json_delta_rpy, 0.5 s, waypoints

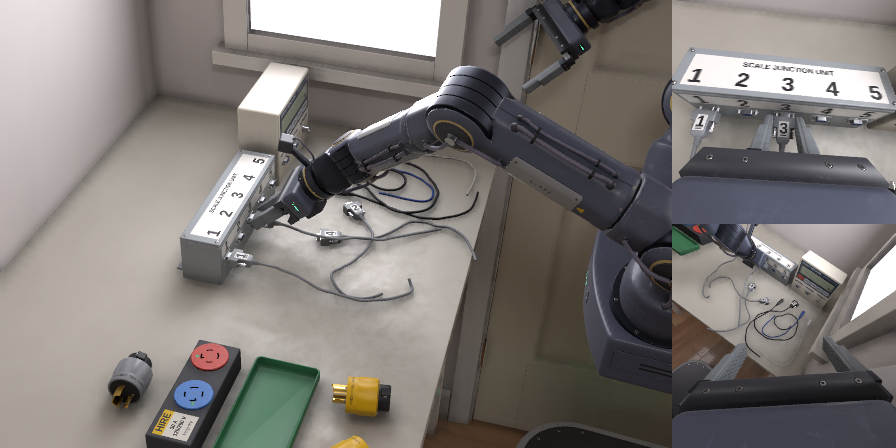R 383 -269 258, 69 32 -65, 62 -72 30, 110. L 732 65 53, 73 6 -68, 8 -100 0, 31. Camera 184 1308 1058, 25 -76 -60, -94 -34 3

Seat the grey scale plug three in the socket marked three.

{"right": {"position": {"x": -2.0, "y": -0.3, "z": 0.3}, "rotation": {"roll": 0.0, "pitch": -0.1, "yaw": 0.0}}, "left": {"position": {"x": -0.6, "y": 0.3, "z": -0.1}, "rotation": {"roll": 0.0, "pitch": 0.1, "yaw": 0.1}, "grip": 0.40}}
